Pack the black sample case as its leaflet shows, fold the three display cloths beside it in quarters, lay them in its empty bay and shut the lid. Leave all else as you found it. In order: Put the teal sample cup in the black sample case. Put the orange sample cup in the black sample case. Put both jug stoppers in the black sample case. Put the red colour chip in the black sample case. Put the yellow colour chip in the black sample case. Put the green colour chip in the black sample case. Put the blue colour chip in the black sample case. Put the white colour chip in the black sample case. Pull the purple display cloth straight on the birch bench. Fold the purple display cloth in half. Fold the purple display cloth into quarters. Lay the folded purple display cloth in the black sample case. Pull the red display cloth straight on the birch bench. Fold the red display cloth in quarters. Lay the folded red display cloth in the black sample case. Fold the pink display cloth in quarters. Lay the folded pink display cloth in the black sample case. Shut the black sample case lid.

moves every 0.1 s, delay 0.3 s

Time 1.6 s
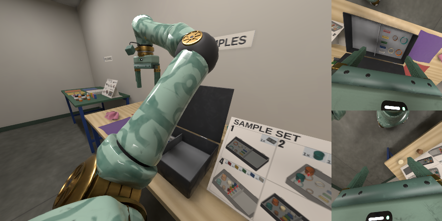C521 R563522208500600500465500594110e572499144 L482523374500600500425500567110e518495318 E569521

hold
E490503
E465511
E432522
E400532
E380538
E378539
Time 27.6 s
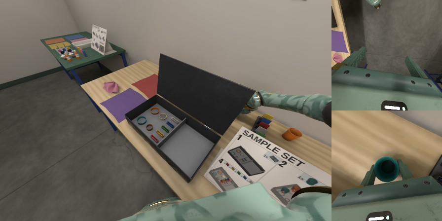C548 R622644376504591542600500491058e618554293 L348514257500600500423500437110e409494272 E488548

R500485500
R500479499e506485497
R500470499e509482493
R500464499
R499458498
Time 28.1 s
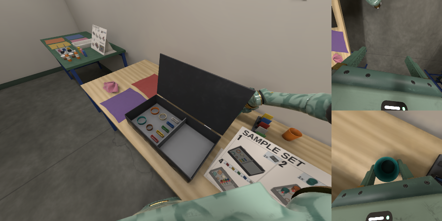C548 R622639377504590542600499491058e620550292 L348514257500600500423500437110e409494272 E488548

R498454497
R497452495
R497451494
R497450494500499501500
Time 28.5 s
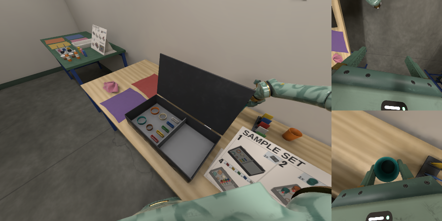C548 R621623376504590543600499491058e625543286 L348514257500600500423500437110e409493272 E488548

R496450493
R496449493499499500500
R496449493
R496449493
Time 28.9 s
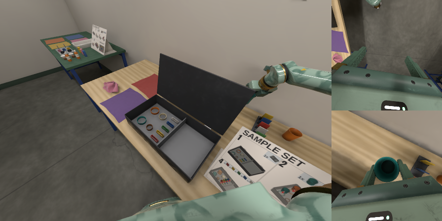C548 R620602373503590543600500492058e629538279 L348514257500600500423500437110e409493272 E488548

R496449492
R496449492500499500500
R495449493e498487500
R493451493e497484502
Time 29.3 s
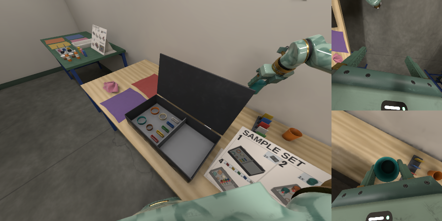C548 R618580370503590542600500493058e631535276 L348514257500600500423500437110e409493272 E488548

R491453493499499500500
R485459492499498500500
R478465493500497500500
R470473493500496500500
